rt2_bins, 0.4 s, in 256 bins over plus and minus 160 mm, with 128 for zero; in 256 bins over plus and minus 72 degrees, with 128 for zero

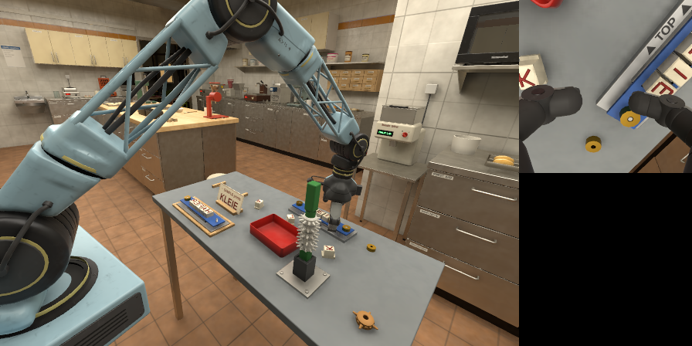R 734 -277 871, 3 5 -100, 95 31 5, 42, tips 0 -34 158, 30 124 157, 0 32 160, -30 124 157. Camera 30 -464 1313, 76 53 -37, 58 -81 2

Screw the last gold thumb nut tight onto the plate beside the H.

0 146 49 115 126 128 136 185 128 128 128 128 128 128 128 128 128 128 128 128
